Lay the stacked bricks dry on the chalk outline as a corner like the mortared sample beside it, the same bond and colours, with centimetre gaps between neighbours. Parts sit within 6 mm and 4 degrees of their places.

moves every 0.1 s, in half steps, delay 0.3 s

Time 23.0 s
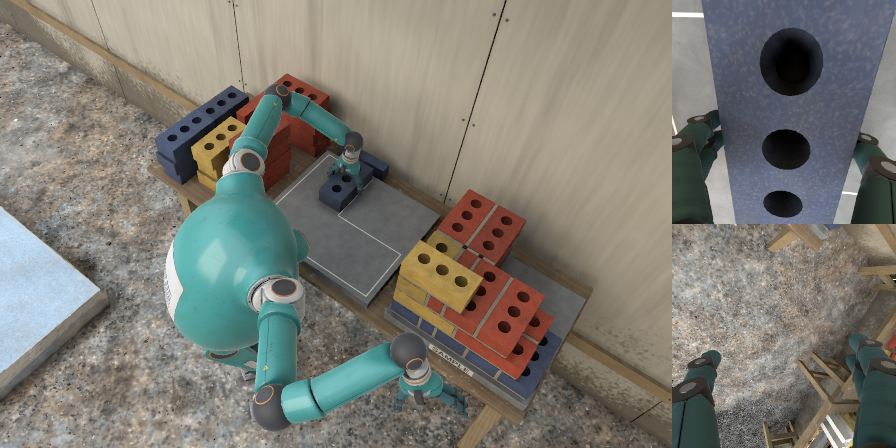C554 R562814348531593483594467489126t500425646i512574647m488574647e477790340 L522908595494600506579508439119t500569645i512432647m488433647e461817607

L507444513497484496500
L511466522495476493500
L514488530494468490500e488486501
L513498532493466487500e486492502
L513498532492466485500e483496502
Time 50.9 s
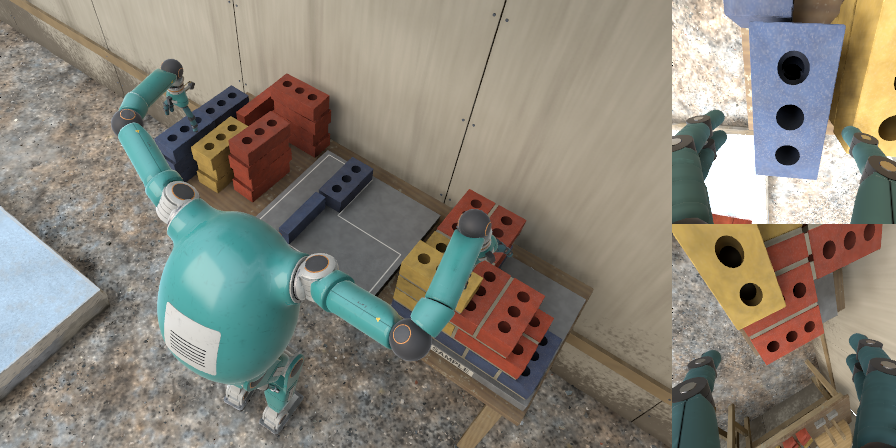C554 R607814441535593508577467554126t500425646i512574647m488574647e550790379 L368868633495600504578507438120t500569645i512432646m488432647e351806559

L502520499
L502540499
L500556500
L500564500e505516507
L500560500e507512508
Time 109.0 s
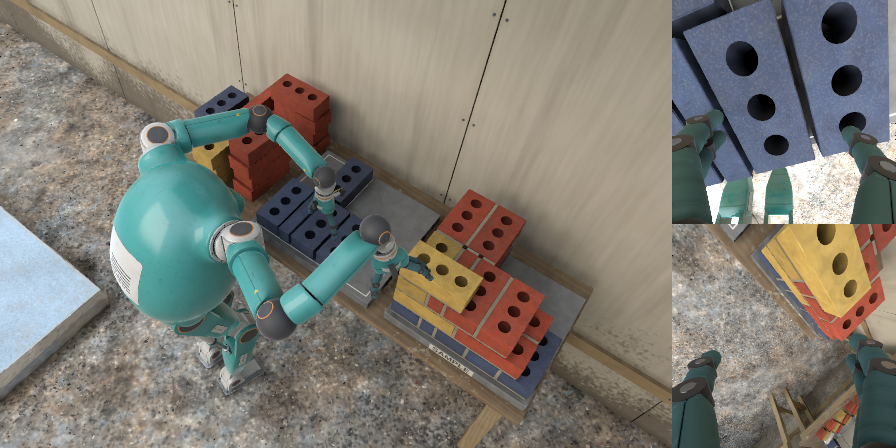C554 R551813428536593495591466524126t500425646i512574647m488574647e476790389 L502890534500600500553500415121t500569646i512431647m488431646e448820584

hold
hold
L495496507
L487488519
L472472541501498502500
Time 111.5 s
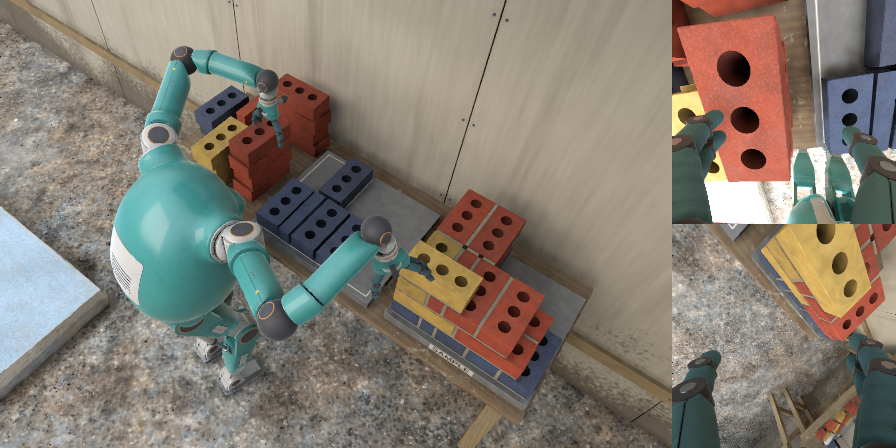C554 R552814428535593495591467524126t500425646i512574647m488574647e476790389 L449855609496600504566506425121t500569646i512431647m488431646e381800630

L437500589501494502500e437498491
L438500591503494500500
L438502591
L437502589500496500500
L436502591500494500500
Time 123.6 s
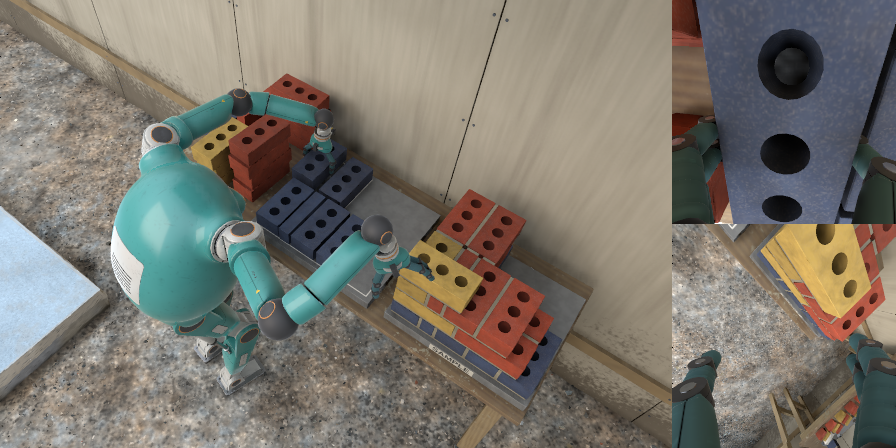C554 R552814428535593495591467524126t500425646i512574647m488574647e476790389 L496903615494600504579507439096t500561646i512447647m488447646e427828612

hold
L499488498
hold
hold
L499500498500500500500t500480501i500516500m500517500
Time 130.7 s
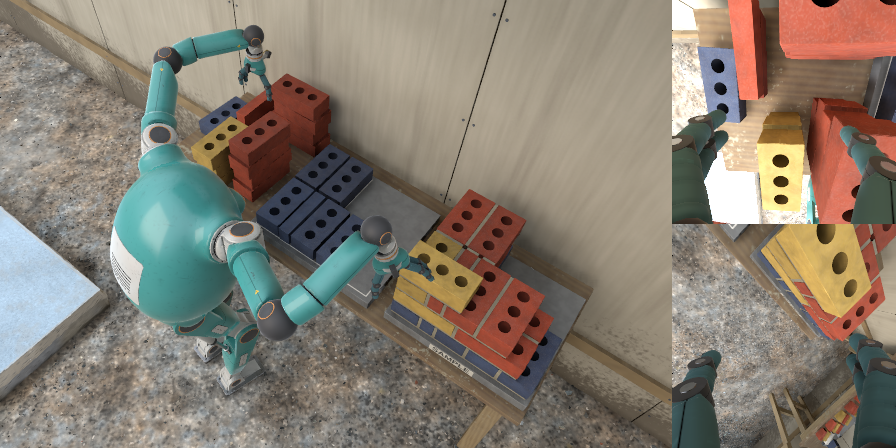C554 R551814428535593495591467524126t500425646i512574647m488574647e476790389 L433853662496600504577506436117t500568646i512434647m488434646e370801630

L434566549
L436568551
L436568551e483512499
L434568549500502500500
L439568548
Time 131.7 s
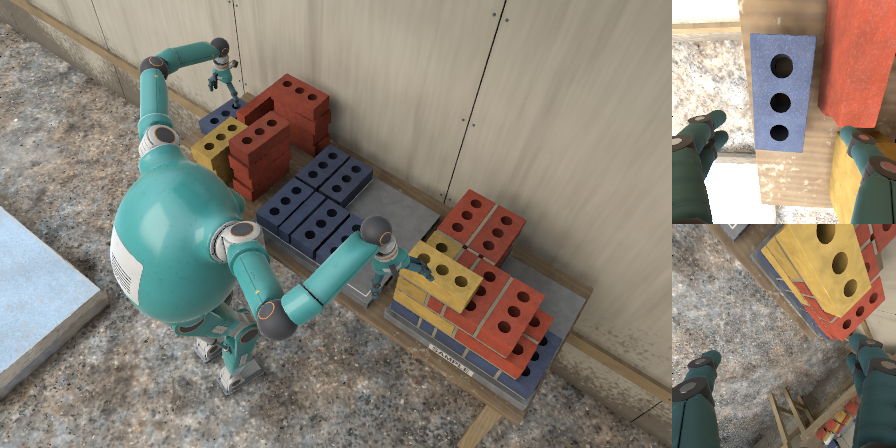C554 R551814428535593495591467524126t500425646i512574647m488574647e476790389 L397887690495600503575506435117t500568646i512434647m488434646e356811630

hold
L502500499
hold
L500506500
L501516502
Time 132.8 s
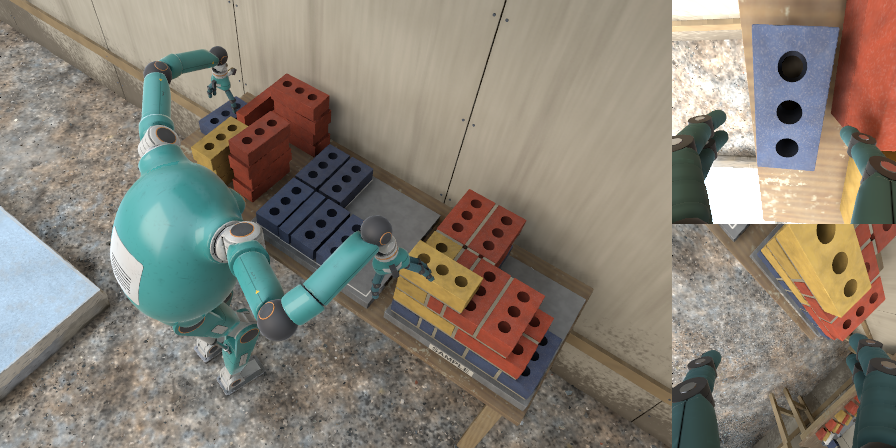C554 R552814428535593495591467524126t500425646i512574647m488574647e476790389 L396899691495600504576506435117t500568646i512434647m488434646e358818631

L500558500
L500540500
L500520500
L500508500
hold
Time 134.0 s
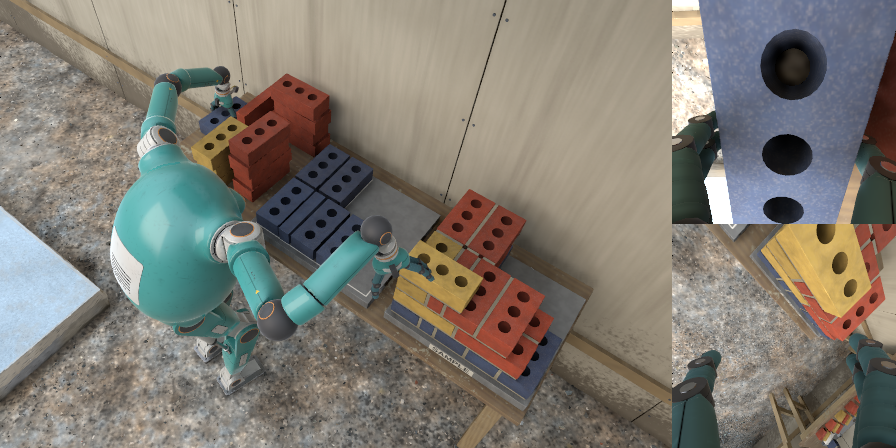C554 R552814428535593495591467524126t500425646i512574647m488574647e476790389 L396920692496600504576506435115t500567646i512435647m488435647e363830631

Li500504500m500505500
Li500504500m500505500
Li500505500m500505500
Lm500505500
Li500505500m500505500
Li500505500m500501500
Li500501500
Lt500482502i500509501m500511501
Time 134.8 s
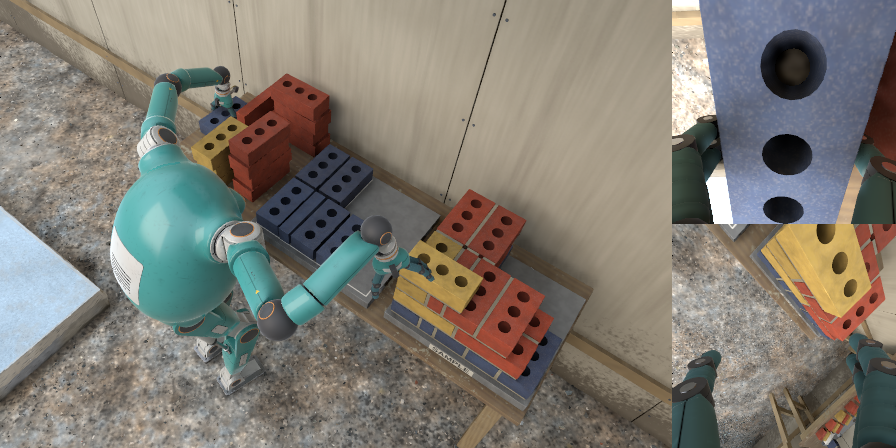C554 R552814428535593495591467524126t500425646i512574647m488574647e476790389 L396920692496600504576506435103t500566646i512447647m488447646e363830631

Lt500467501i500519500m500521500
Lt500458498i500529498m500531498
Li500530498
L497496503t500461497i500532497m500533497
L497492503
L497488503
L497484503
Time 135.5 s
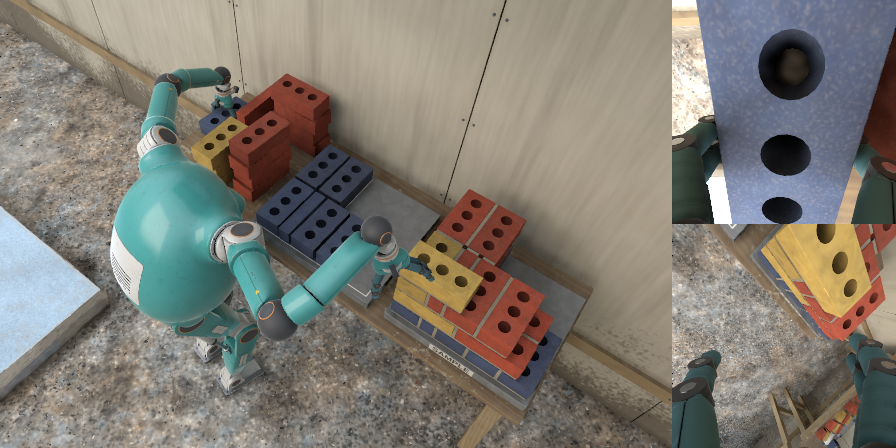C554 R552814428535593495591467524126t500425646i512574647m488574647e476790389 L396920691495600504576506435096t500561646i512447647m488447646e364830631

L497480503
L495476504
L497472503t500460497i500530497m500531497
L500468503
L503468500
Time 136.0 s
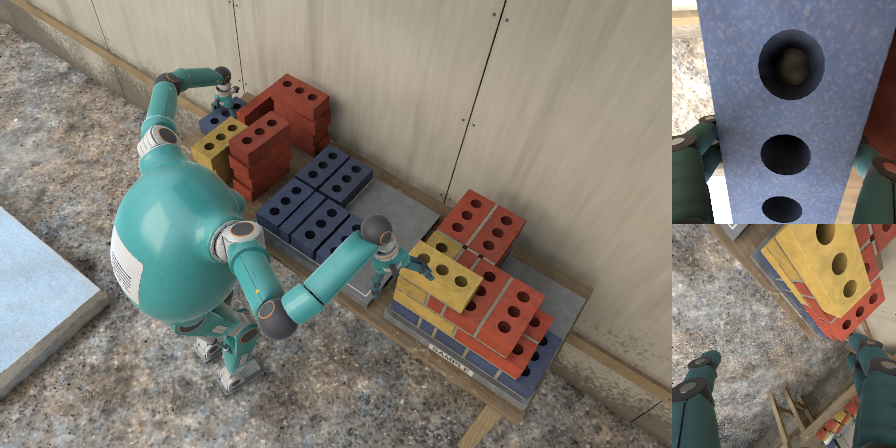C554 R552814428535593495591467524126t500425646i512574647m488574647e476790389 L396920691495600504575507434096t500561645i512447647m488447647e363829631

L502454499
L502448499
L502444499
L502448496
L500442497
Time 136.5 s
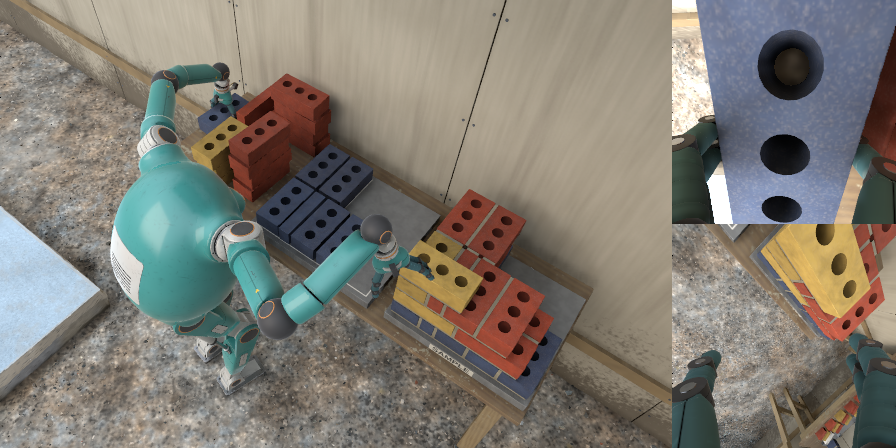C554 R552813428536593495591467524126t500425646i512574647m488574647e476790389 L395914692495600504575506435096t500560645i512447647m488447647e361826631

L500438500
L500438497
L502438496
L502438496e493468498
L500438497e496468498
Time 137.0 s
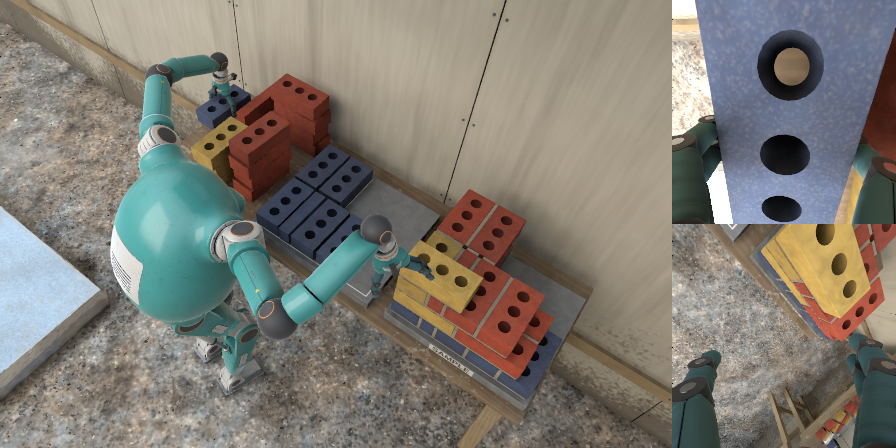C554 R552813428535593495591467524126t500425646i512574647m488574647e476790389 L395902692496600504576506435096t500560645i512447647m488447647e358820631

L500438497
L500440497
L502440499
L502438499
L500436497
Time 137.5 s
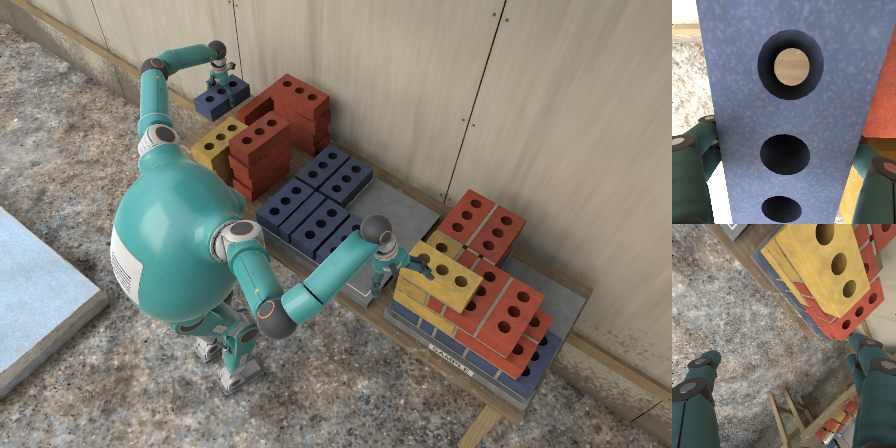C554 R552814428535593495591467524126t500425646i512574647m488574647e476789389 L395889692496600504576506435096t500560645i512447647m488447647e356813630

L502438496
L502438496
L500438497
L500438497
L502442496
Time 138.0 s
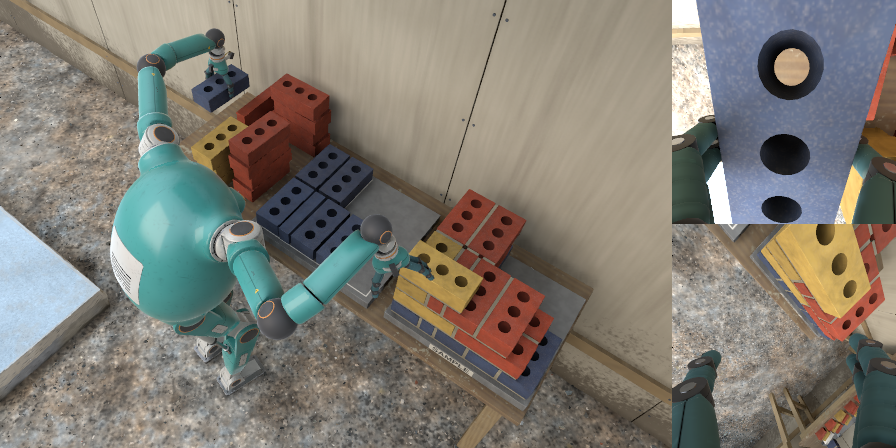C554 R551814428535593495591467524126t500425646i512574647m488574647e476789389 L395876692496600504576506435096t500560645i512447647m488447647e354808629

L502446496
L500454497
L500460497
L500470497
L502476496
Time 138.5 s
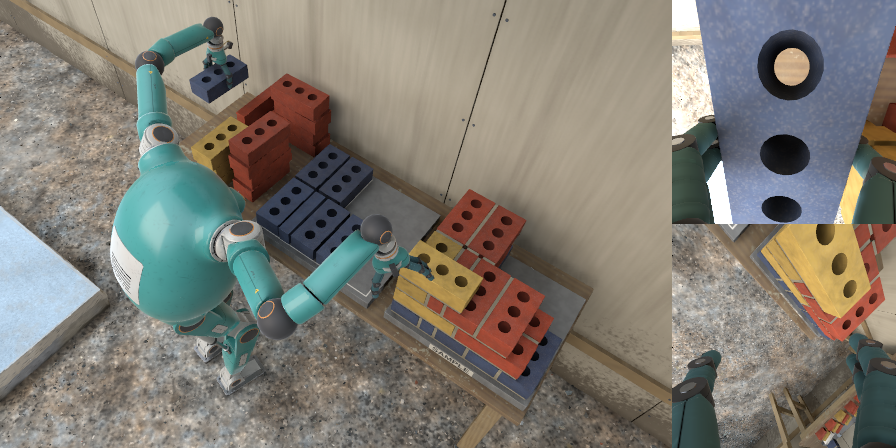C554 R552814428535593495591467524126t500425646i512574647m488574647e476789389 L395865692496600504576506435096t500560645i512447647m488447647e354805629

hold
hold
hold
hold
B500498501
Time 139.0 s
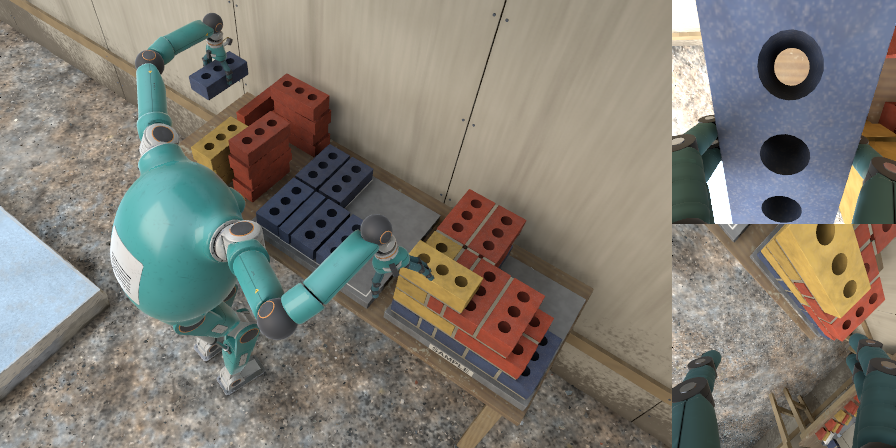C554 R552814428535593495591467524126t500425646i512574647m488574647e476789389 L395862692496600504576506435096t500560645i512447647m488447647e354804629

B501494503
B501490505
B502486506
B502482508
B503478510
B503475511
B504472513
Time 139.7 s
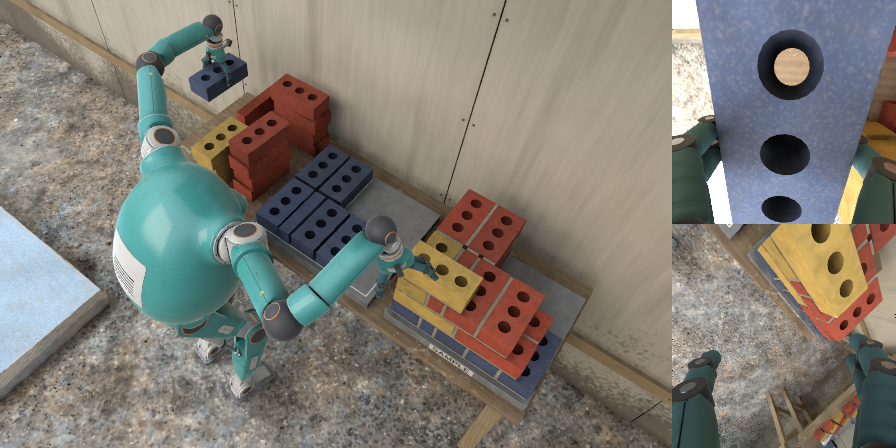C554 R555813428536593496591467525126t500425646i512574647m488574647e480789388 L396862689496600504576506436096t500560645i512447647m488447647e355804625

L502484496 B504469514
B504467515
B505465516
B505464516
B505463517
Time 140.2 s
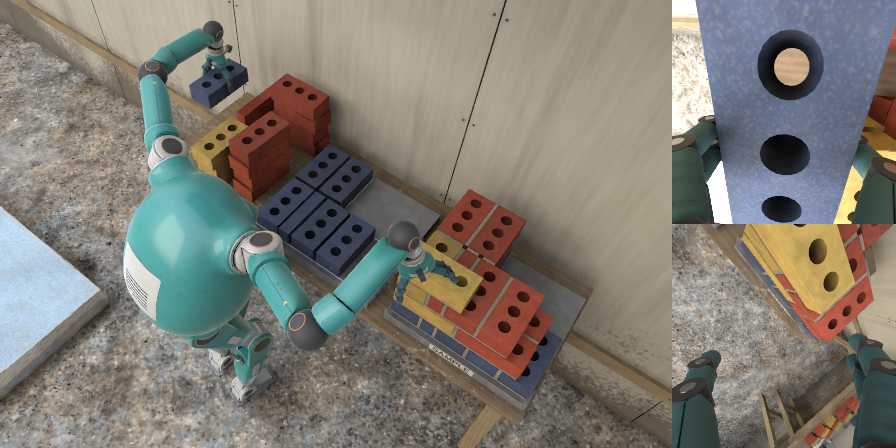C554 R568813425536593497590467529126t500425646i512574647m488574647e495789382 L397862679495600504579506439096t500560645i512447647m488447647e360804613

B505463517
B505463517
B505463517
B505463517
B505464517
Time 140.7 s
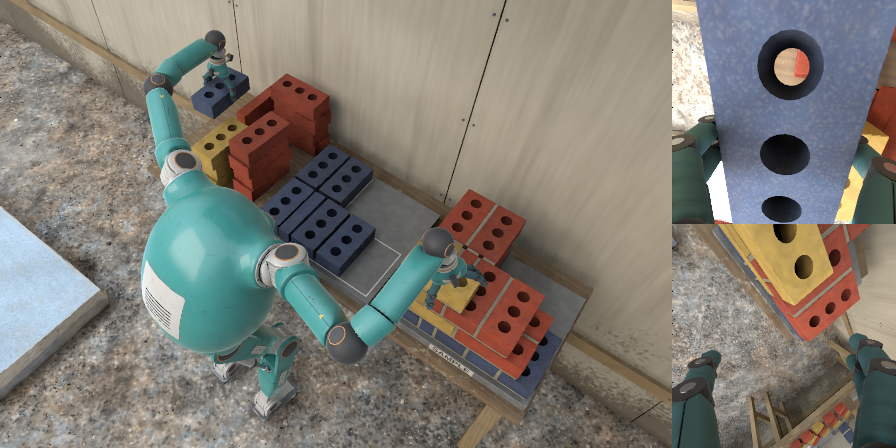C554 R588814422536593499588467535126t500425646i512574647m488574647e517789374 L401862665495600504583506444096t500560645i512447647m488447647e367804597

B504467515
B504469514
B504471513
B504474512
B503477511
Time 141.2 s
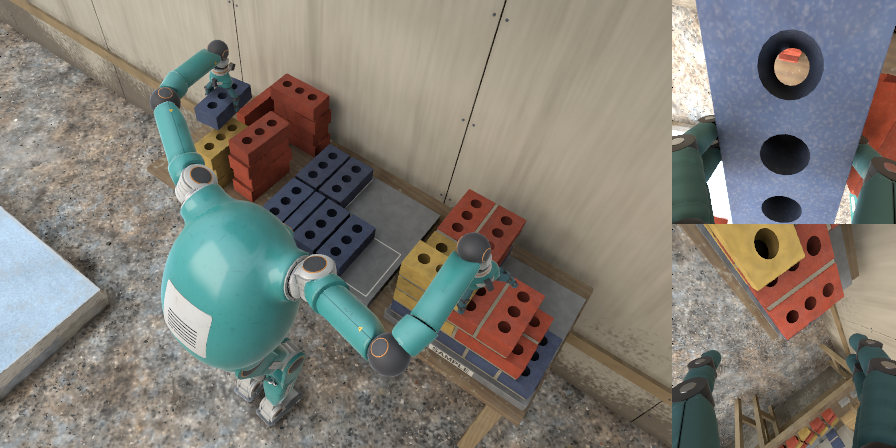C554 R607814421536593502585467540126t500425646i512574647m488574647e539789369 L405862651495600503586506450096t500560645i512447647m488447647e376804582

B502480509
B502484507
B502488505
B501493504
B500497502
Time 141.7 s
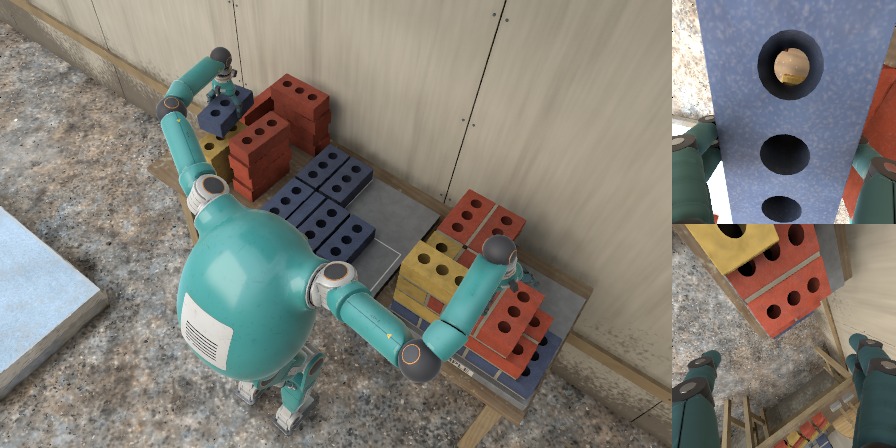C554 R620814421535593503584467544126t500425646i512574647m488574647e555789366 L408862642495600503588506454096t500560645i512447647m488447647e382804571

hold
L498484496
hold
hold
hold
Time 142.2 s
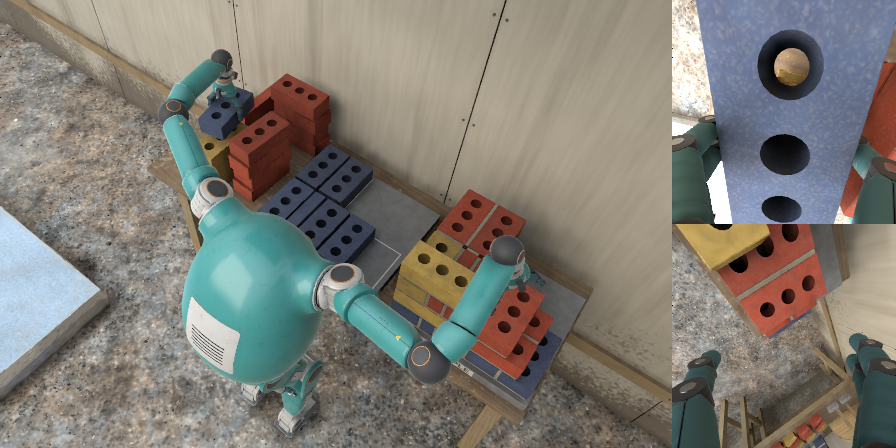C554 R623814421536593504583467545126t500425646i512574647m488574647e559789365 L409862640495600503589506455096t500560645i512447647m488447647e384804568

hold
hold
L501480497
L501474497
L503466496
L502458495
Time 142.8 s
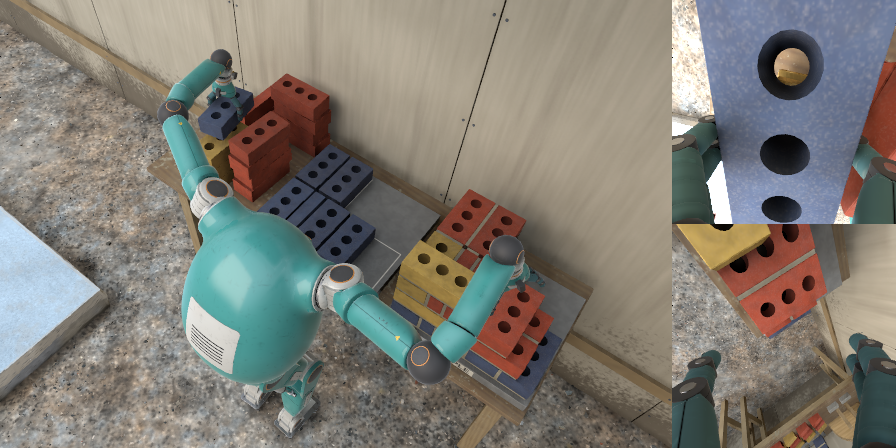C554 R623814421536593504583467545126t500425646i512574647m488574647e559789365 L409862640495600503589506455096t500560645i512447647m488447647e384804568

L500452496
L501446497
L503444496
L503446494
L508450489
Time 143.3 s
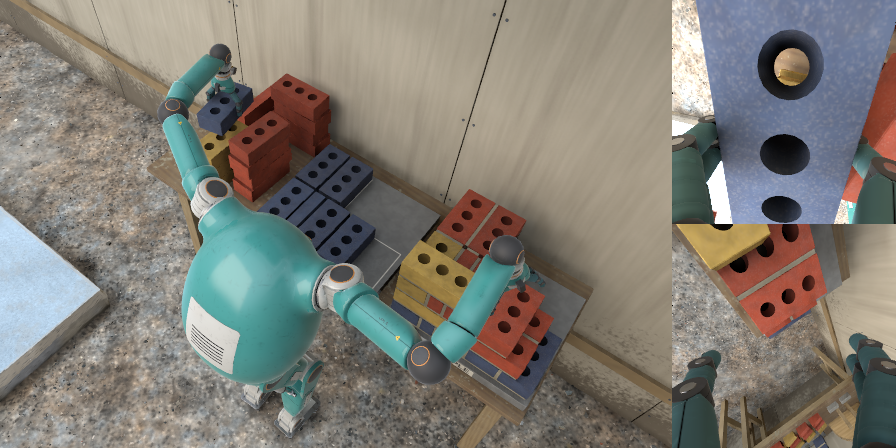C554 R623814421536593504583467545126t500425646i512574647m488574647e559789365 L409856640495600503589506455096t500560645i512447647m488447647e384803568

L523460475
L542468458500502500500
L559476440
L573480428499504498500
L577486422
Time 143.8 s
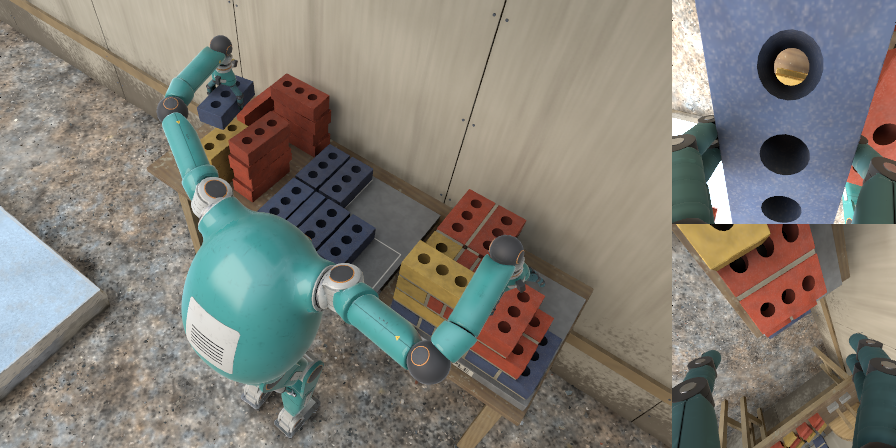C554 R623814421536593504583467545126t500425646i512574647m488574647e559789365 L412847636495600503589506455096t500560645i512447647m488447647e384800568

L579486421499502498500
L577484422499502498500
L577484422499504498500
L577484422e514494506
L578484424499502498500e523492510
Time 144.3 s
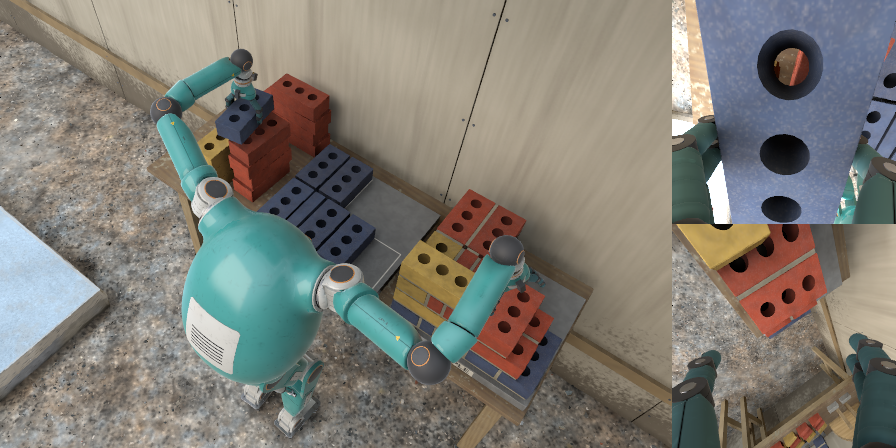C554 R623814421536593504583467545126t500425646i512574647m488574647e559789365 L431846617495600504588506452096t500560645i512447647m488447647e380798565

L578484424499504498500e531496516
L578484424e539496518
L577484422e546494519
L577486422500504500500e552498523
L576486425e558498522
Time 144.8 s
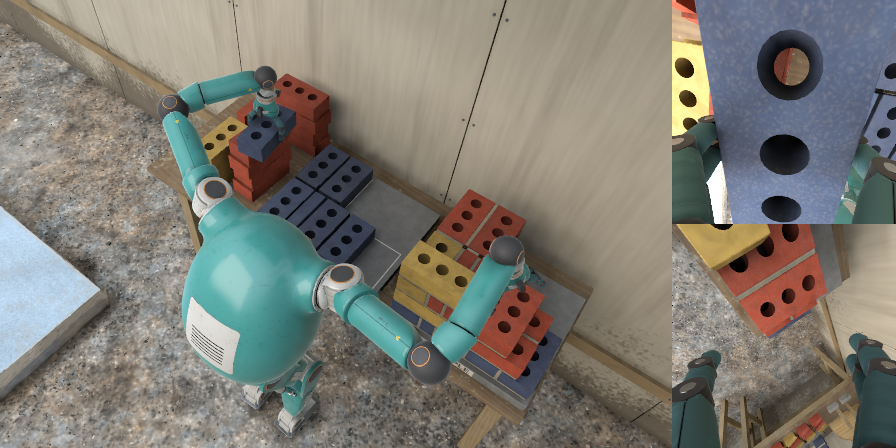C554 R623813421536593504583467545126t500425646i512574647m488574647e559789365 L452846597495600504586506450096t500560645i512447647m488447647e385798568

L578484424499504498500e566494520
L575486423e572492517
L577486422e577492514
L576484425500504500500e582494511
L576484425e589492506
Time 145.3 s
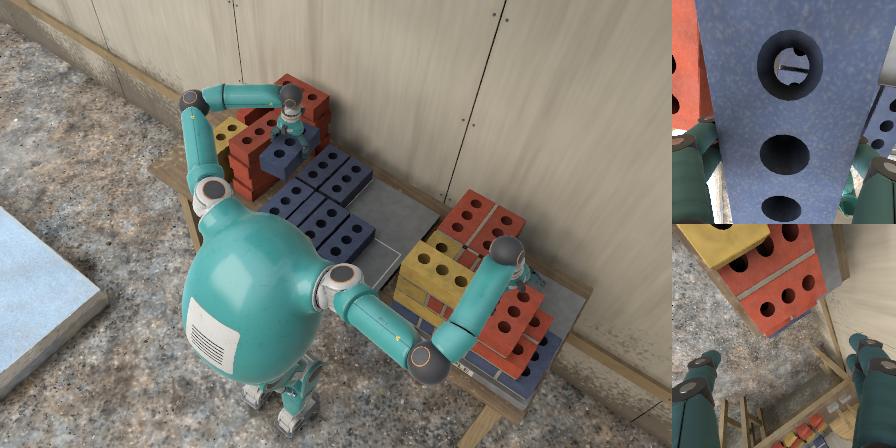C554 R623814421536593504583467545126t500425646i512574647m488574647e559789365 L473846577495600504585506447096t500560645i512447647m488447647e400797573

L575486423e592492500
L575484423499502498500e591490493
L575486423499504498500e595492487
L574490426499504498500e592492482
L574498426499504498500e593494475
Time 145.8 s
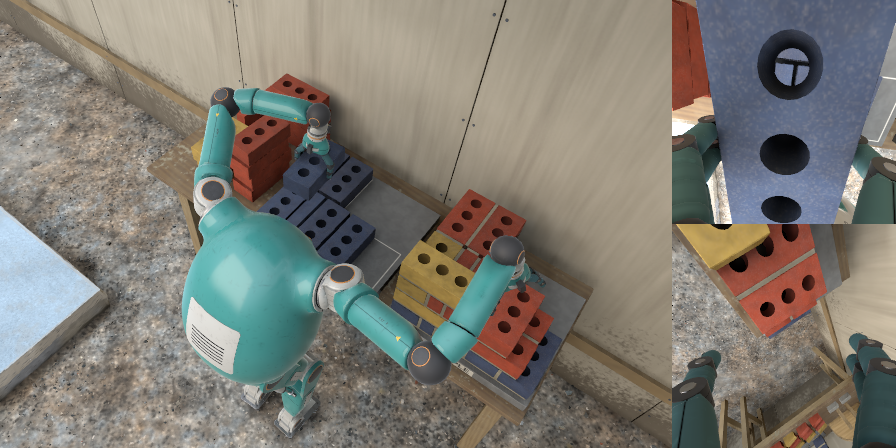C554 R623814420536593504583467545126t500425646i512574647m488574647e559789365 L494846557495600504584507446096t500560645i512447647m488447647e424797576

L569512428e589504472
L564530433500502500500e582514471
L561546439499502498500e575520470
L557554441499504498500e571526468
L557556441e569530464
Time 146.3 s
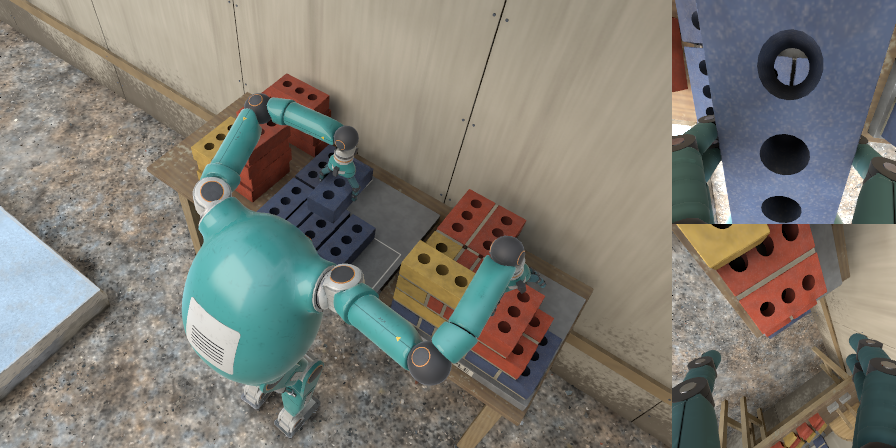C554 R623814420535593504583467545126t500425646i512574647m488574647e559789365 L515850537495600504582506443096t500560645i512447647m488447647e450797571

L557556441501502497500e567530459
L557556441501502497500e566532453
L557552441e564534449
L557554441499502498500e561536444
L555560445499504498500e556538442
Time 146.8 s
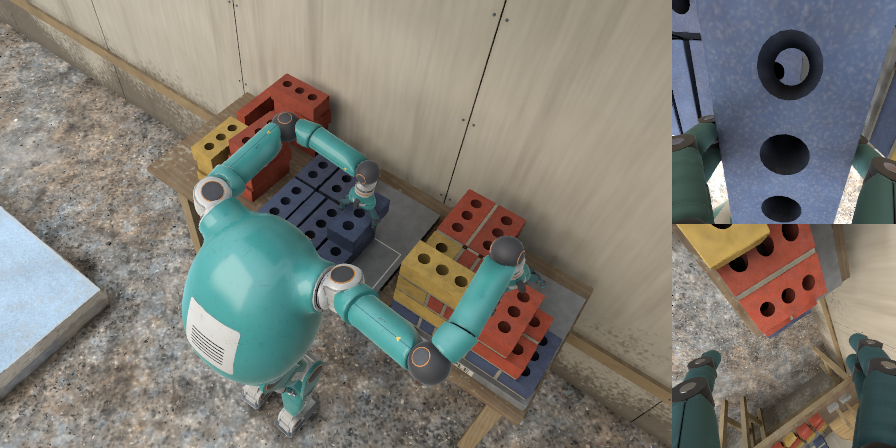C554 R624814420536593504583467545126t500425646i512574647m488574647e559789365 L531869521495600504581506441096t500560645i512447647m488447647e470806561

L549560452e548538444
L532564466e533542458
L515560481e518538475
L504540495e506524490
L499518498e503512496
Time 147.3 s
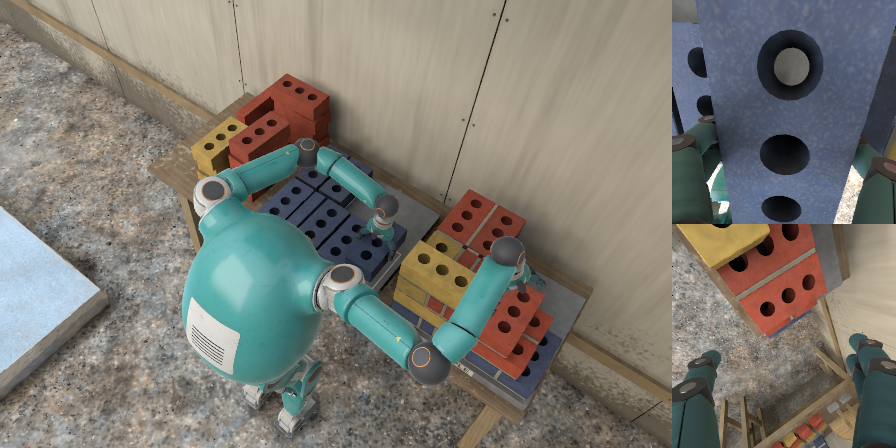C554 R624814420535593504583467545126t500425646i512574647m488574647e559789365 L546889506495600504580506440096t500560645i512447647m488447647e486818546

L500496500
hold
hold
hold
L498494501501502502500
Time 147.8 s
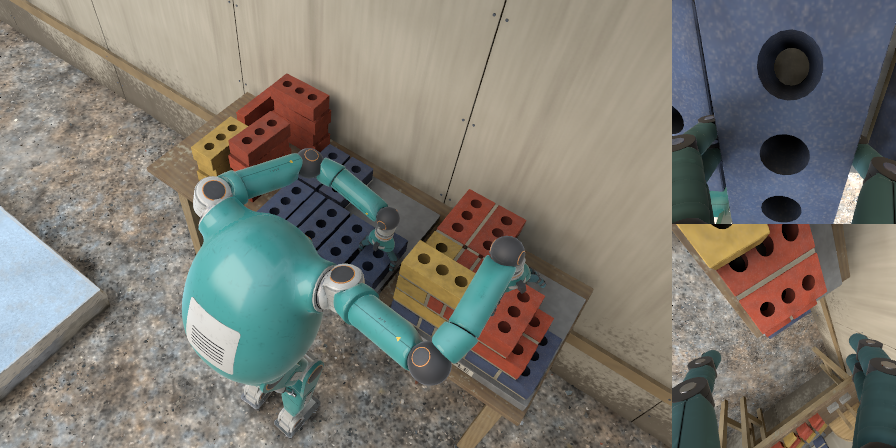C554 R624814420535593504583467545126t500425646i512574647m488574647e559789365 L547899505496600504580506440096t500560645i512447647m488447647e489825542

L499506503
L500522500
L500530500
L500524500
L500512500
L499498498
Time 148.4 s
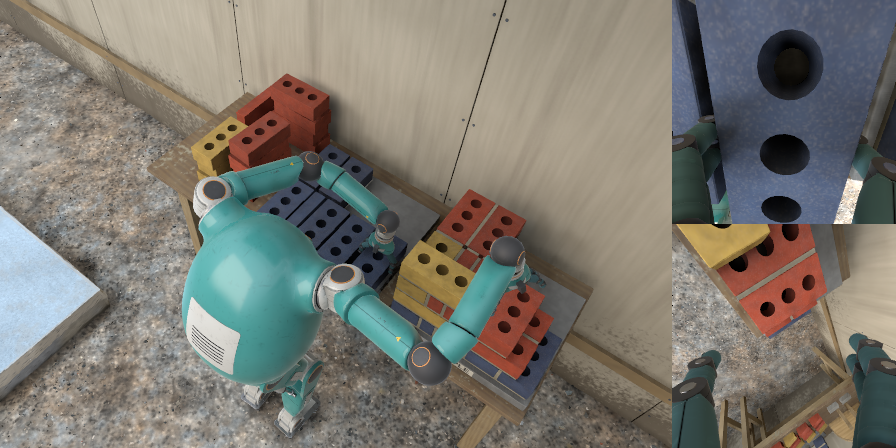C554 R624814420535593504583467545126t500425646i512574647m488574647e559789365 L547905505495600505579507439096t500560645i512447647m488447647e489828541

hold
hold
hold
hold
hold
hold
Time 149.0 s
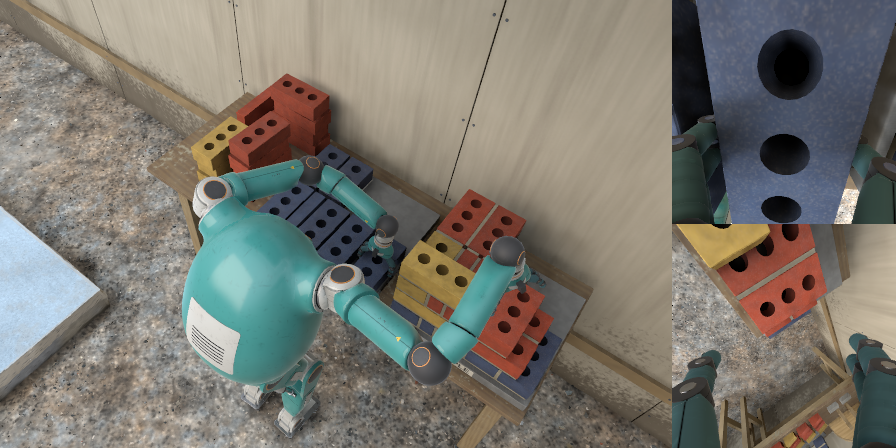C554 R624814420535593504583467545126t500425646i512574647m488574647e559789365 L547910505495600505579507439096t500560645i512447647m488447647e489831540

hold
L499486498
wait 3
L500498500500500500500t500480501i500516500m500516500
Lt500501500i500500501m500500501
Lt500502500i500499500m500499500
Lt500502500i500498500m500498500
Lt500503500i500497500m500497500
Lt500506500i500492500m500492500
Lt500504500
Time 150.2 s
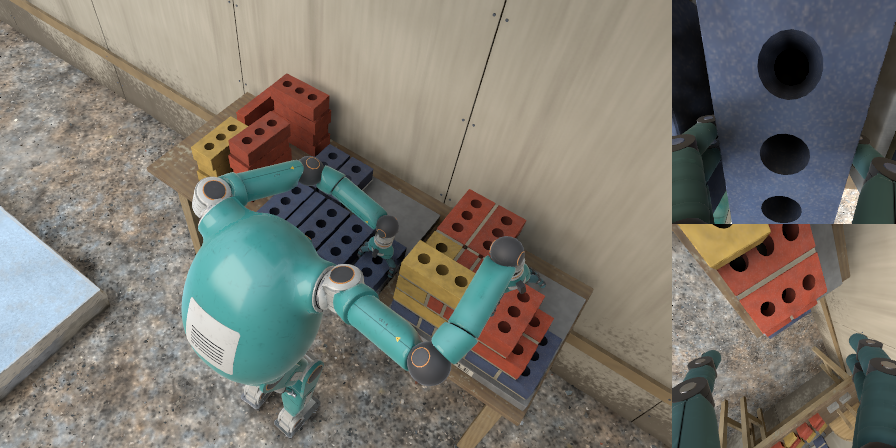C554 R623814420535593504583467545126t500425646i512574647m488574647e559789365 L547910505495600505579507439100t500562645i512445647m488445647e489831539

Lt500501500
Lt500497501
hold
L500490500t500498500
L500472500
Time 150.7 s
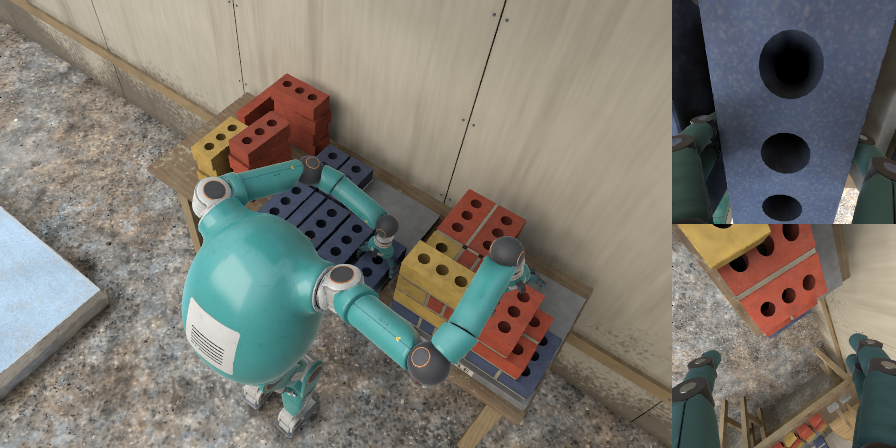C554 R623814420535593504583467545126t500425646i512574647m488574647e559789365 L547909505495600504579507439112t500566645i512437647m488437647e489831540

L500462500502500504500
L501462497506500508500
L499470498510500511500
L493482504509498513500
L488490508508498512500
L485496510
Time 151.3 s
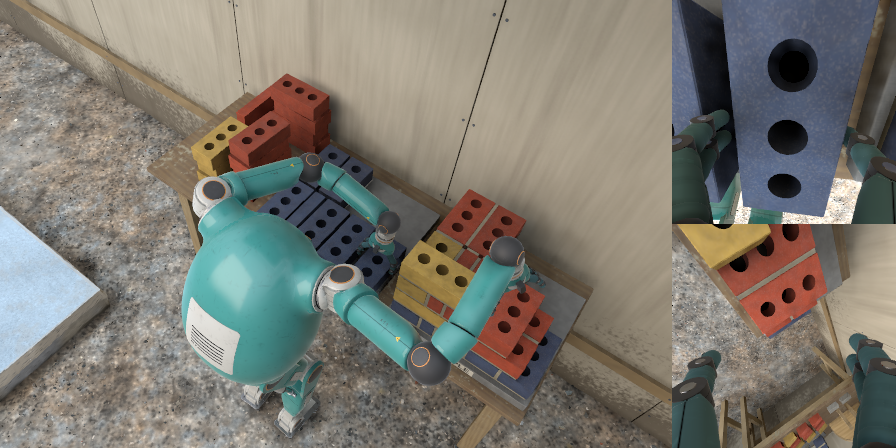C554 R623814420536593504583467545126t500425646i512574647m488574647e559789365 L547903505492599507579510439111t500565645i512437647m488437647e490827539

L486498512t500495502
L489500510t500492503
L492500506t500488503
L492500506t500485504
Lt500483504
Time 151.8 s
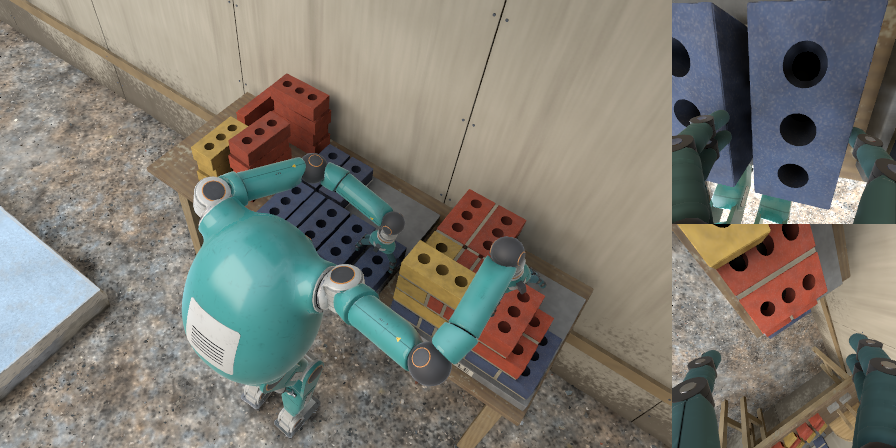C554 R624814420535593504583467545126t500425646i512574647m488574647e559789365 L545900506485598512578519440119t500573643i512437647m488437647e492825537

Lt500481504
L493500508t500481504
Lt500481503
Lt500481503
L493500508t500481503
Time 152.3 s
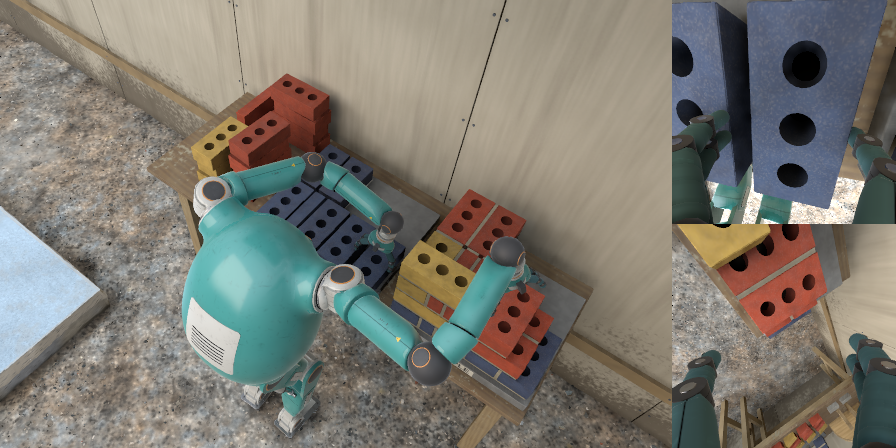C554 R624814420535593504583467545126t500425646i512574647m488574647e559789365 L544900507485598512578519440117t500571644i512437647m488437647e491825538

Lt500482502
L493500508
L493500508
L493500508
L501498502t500490501
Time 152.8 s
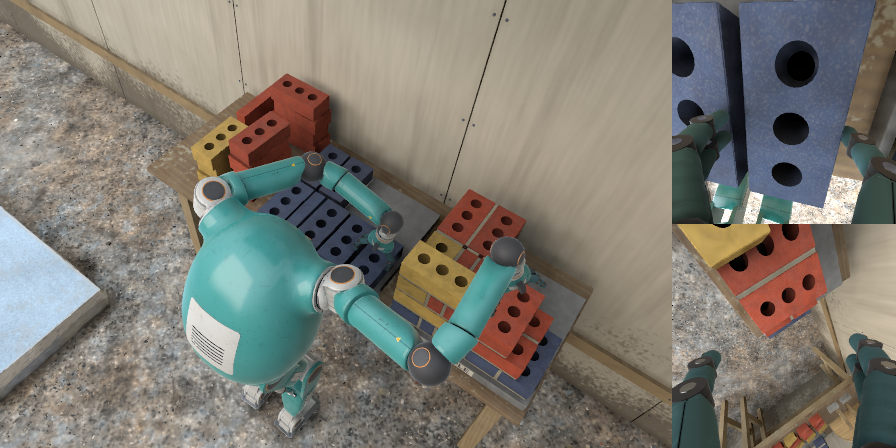C554 R624814420535593504583467545126t500425646i512574647m488574647e559789365 L544900507485598512578519440110t500564645i512437647m488437647e491825538

L512496492t500492501
L515496490t500494501
L508498494t500499501
Lt500508500
Lt500511499
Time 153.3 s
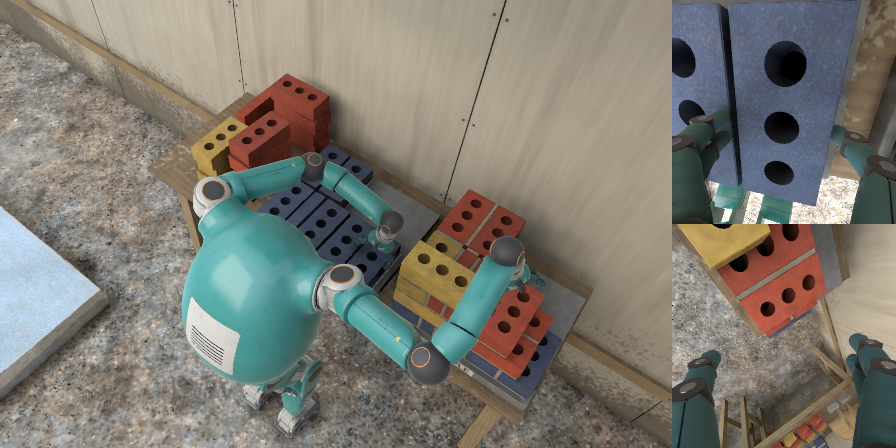C554 R623814420536593504583467545126t500425646i512574647m488574647e559789365 L545900507485598512578520441101t500555647i512437647m488437647e492825537

Lt500510498
hold
hold
L503502501
hold
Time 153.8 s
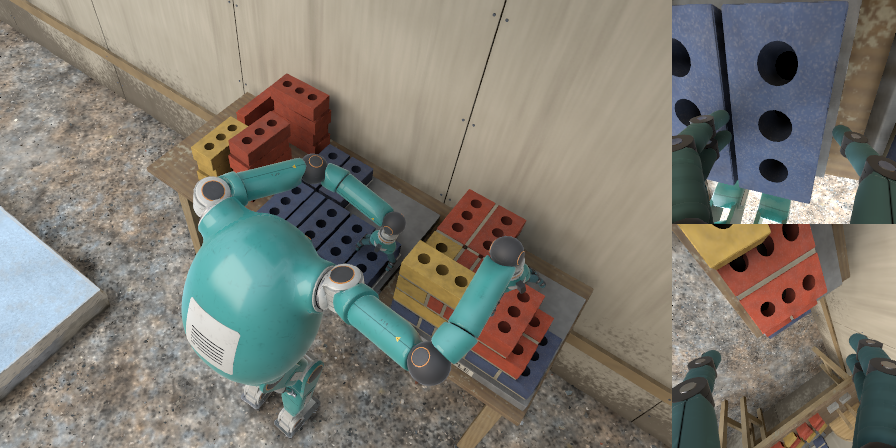C554 R623814420536593504583467545126t500425646i512574647m488574647e559789365 L546900506485598512578519441107t500561647i512437647m488437647e492825536

hold
hold
L499490498
L500476500
L501456502
L501444502500502500500
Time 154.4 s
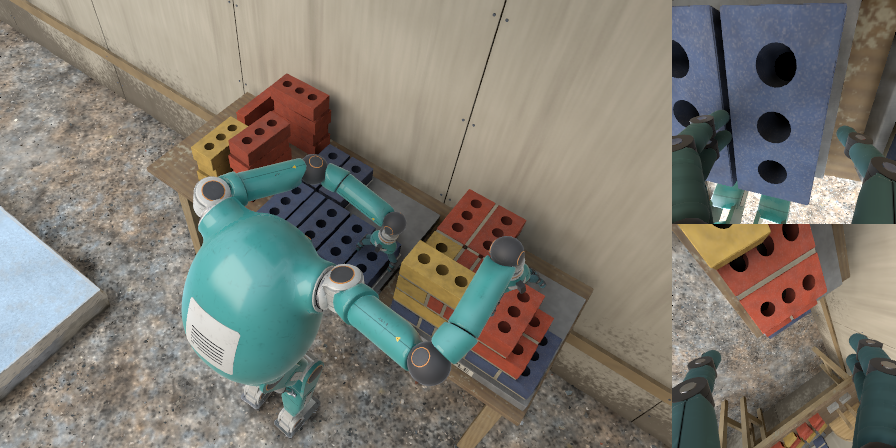C554 R623814420536593504583467545126t500425646i512574647m488574647e559789365 L546900506485598512578519441110t500564645i512437647m488437647e492825536

L499454503500510500500
L500472504501516502500
L503488510501524502500
L505496513500532500500
L504500516500536500500
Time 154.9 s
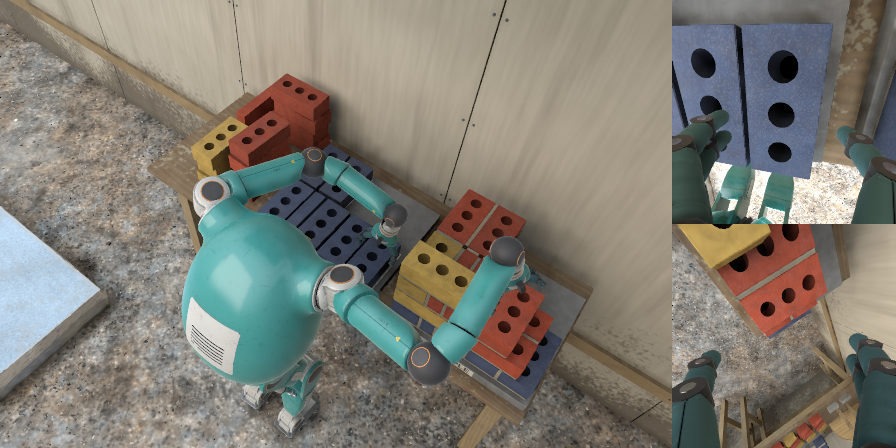C554 R623814420536593504583467545126t500425646i512574647m488574647e559789365 L546889506486598512576519438110t500564645i512437647m488437647e492819537

L503500514500536500500
L503500514500536500500
L503500514500536500500
L503500514500536500500
L504500516500536500500
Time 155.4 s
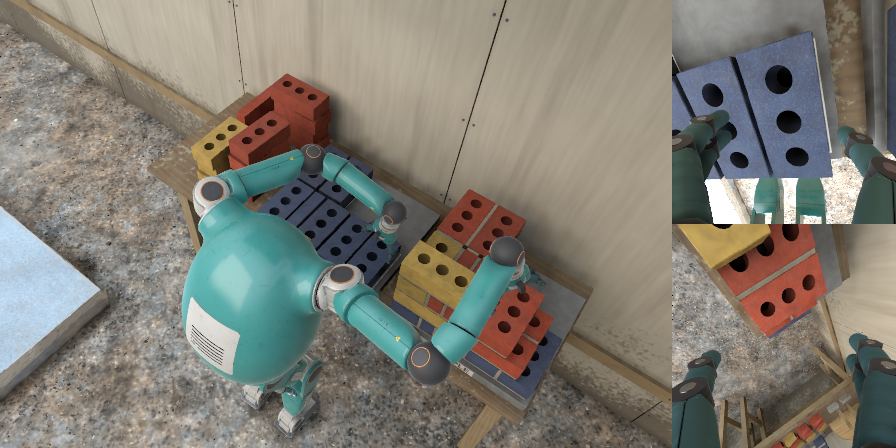C554 R623814420536593504583467545126t500425646i512574647m488574647e559789365 L547887510489598516555520419110t500564645i512437647m488437647e491817539

L504500516500536500500
L503502514500536500500
L503502514500536500500
L501504515500536500500
L501508515500536500500
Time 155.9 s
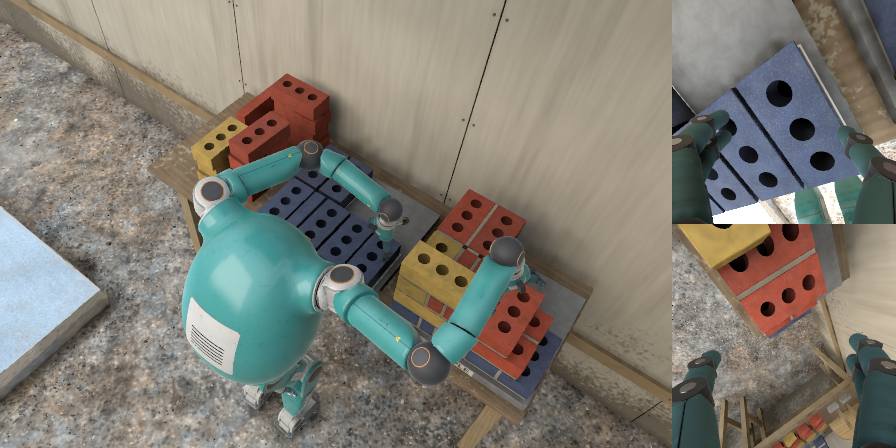C554 R623814420536593504583467545126t500425646i512574647m488574647e559789365 L548887514495598519524520405110t500564645i512437647m488437647e489816542

L503512514500536500500
L504514516500536500500
L504514516500534500500
L503512514500532500500
L502510512500528500500
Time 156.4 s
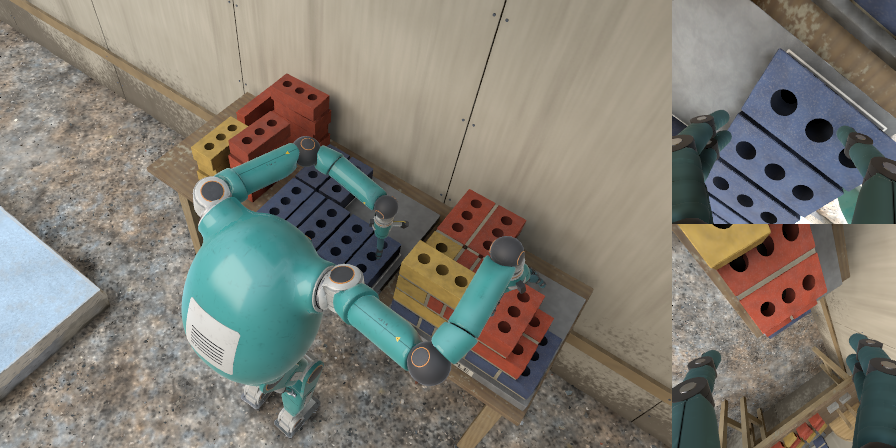C554 R623814420536593504583467545126t500425646i512574647m488574647e559789365 L549889518502598520490520403110t500564645i512437647m488437647e486816546

L502506508500520500500
L502502504500510500500
L501500502500504500500
hold
hold
